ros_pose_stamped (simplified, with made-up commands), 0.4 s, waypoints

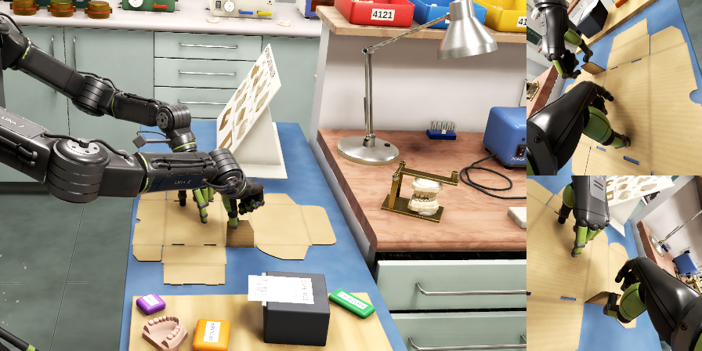R 622 -95 57, 18 7 -98, 36 92 13, 12, tips 19 29 103, 17 69 107, 6 43 74, -10 40 66, -21 39 60. L 524 29 16, 5 3 -100, -50 87 0, 55, tips 14 2 125, 14 -93 125, 6 -44 73, -10 -41 65, -21 -39 59. Base. Camera 456 -1359 778, 15 89 -43, 99 -13 8
right_pose: {position: {x: 0.6219, y: -0.0946, z: 0.0567}, orientation: {x: 0.190, y: 0.977, z: 0.050, w: 0.081}}
right_gripper: {position: 0.0124}
right_thumb: {thumb_x: 0.0187, thumb_y: 0.0289, thumb_z: 0.1030}
right_index: {index_x: 0.0171, index_y: 0.0690, index_z: 0.1074}
right_middle: {middle_x: 0.0063, middle_y: 0.0435, middle_z: 0.0743}
right_ring: {ring_x: -0.0098, ring_y: 0.0402, ring_z: 0.0662}
right_little: {little_x: -0.0208, little_y: 0.0390, little_z: 0.0596}
left_pose: {position: {x: 0.5240, y: 0.0295, z: 0.0164}, orientation: {x: -0.256, y: 0.966, z: 0.006, w: 0.029}}
left_gripper: {position: 0.0554}
left_thumb: {thumb_x: 0.0144, thumb_y: 0.0022, thumb_z: 0.1247}
left_index: {index_x: 0.0141, index_y: -0.0927, index_z: 0.1255}
left_middle: {middle_x: 0.0062, middle_y: -0.0436, middle_z: 0.0727}
left_ring: {ring_x: -0.0098, ring_y: -0.0407, ring_z: 0.0648}
left_little: {little_x: -0.0210, little_y: -0.0395, little_z: 0.0587}
base: {forward: 0.0000, left: 0.0000, turn_left: 0.000}

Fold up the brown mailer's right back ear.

right_pose: {position: {x: 0.6277, y: -0.0500, z: 0.0167}, orientation: {x: 0.193, y: 0.973, z: 0.045, w: 0.113}}
right_gripper: {position: 0.0172}
right_thumb: {thumb_x: 0.0165, thumb_y: 0.0244, thumb_z: 0.1078}
right_index: {index_x: 0.0166, index_y: 0.0692, index_z: 0.1080}
right_middle: {middle_x: 0.0062, middle_y: 0.0438, middle_z: 0.0742}
right_ring: {ring_x: -0.0098, ring_y: 0.0403, ring_z: 0.0661}
right_little: {little_x: -0.0208, little_y: 0.0389, little_z: 0.0596}
left_pose: {position: {x: 0.5212, y: 0.0340, z: -0.0036}, orientation: {x: -0.260, y: 0.965, z: 0.027, w: 0.019}}
left_gripper: {position: 0.0563}
left_thumb: {thumb_x: 0.0148, thumb_y: 0.0019, thumb_z: 0.1239}
left_index: {index_x: 0.0152, index_y: -0.0953, index_z: 0.1255}
left_middle: {middle_x: 0.0063, middle_y: -0.0436, middle_z: 0.0716}
left_ring: {ring_x: -0.0100, ring_y: -0.0409, ring_z: 0.0630}
left_little: {little_x: -0.0214, little_y: -0.0395, little_z: 0.0580}
base: {forward: 0.0002, left: -0.0007, turn_left: -0.001}
